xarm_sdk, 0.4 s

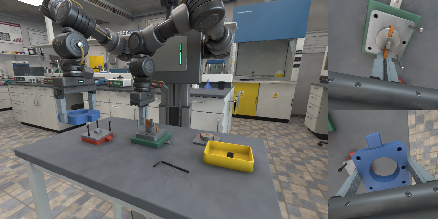R 568 -169 130, 0 0 -100, 98 -17 0, 92. L 406 -18 72, 0 0 -100, 99 -14 0, 5. Camera 987 234 267, -94 -27 -23, -27 96 0
right.set_servo_cartesian([568.2, -168.6, 130.2, 179.9, 0.1, 80.0])
right.set_gripper_position(710)
left.set_servo_cartesian([406.3, -17.7, 71.8, 179.9, 0.3, 81.9])
left.set_gripper_position(36)

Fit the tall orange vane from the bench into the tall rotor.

right.set_servo_cartesian([567.4, -168.2, 134.1, 180.0, 0.1, 80.0])
right.set_gripper_position(631)
left.set_servo_cartesian([405.5, -17.4, 53.5, 179.9, 0.3, 81.9])
left.set_gripper_position(0)
